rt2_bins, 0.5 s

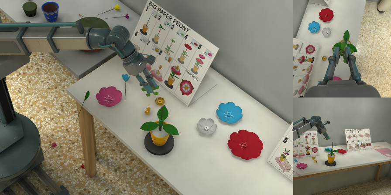R 754 368 306, 59 17 -79, 27 -96 0, 17. Base. Camera 1546 -479 1710, -43 45 -79, 70 72 3

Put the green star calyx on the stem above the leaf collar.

0 128 128 128 128 128 128 221 188 128 128
